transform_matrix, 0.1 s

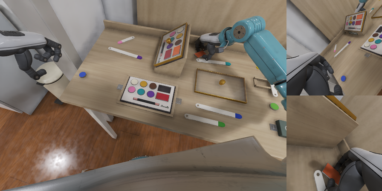R 561 -375 -3, 0 0 -100, 97 25 0, 14, tips 17 26 106, 17 66 107, 6 44 70. L 449 199 163, 0 0 -100, -82 57 0, 21, tips 17 -22 106, 17 -72 108, 6 -43 74. Base. Camera 143 -13 466, 47 -9 -88, -19 -98 0
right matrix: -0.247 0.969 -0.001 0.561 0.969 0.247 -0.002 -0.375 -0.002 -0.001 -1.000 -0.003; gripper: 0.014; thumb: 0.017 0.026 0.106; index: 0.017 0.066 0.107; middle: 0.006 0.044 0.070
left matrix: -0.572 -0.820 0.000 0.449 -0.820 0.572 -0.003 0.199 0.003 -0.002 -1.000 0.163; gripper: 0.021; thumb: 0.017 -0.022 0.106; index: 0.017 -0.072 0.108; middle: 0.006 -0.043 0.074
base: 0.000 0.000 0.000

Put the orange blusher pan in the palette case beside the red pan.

right matrix: -0.247 0.969 0.001 0.561 0.969 0.247 -0.002 -0.375 -0.002 0.001 -1.000 0.021; gripper: 0.000; thumb: 0.017 0.032 0.104; index: 0.018 0.059 0.105; middle: 0.006 0.044 0.067
left index: 0.016 -0.072 0.107; middle: 0.006 -0.044 0.073
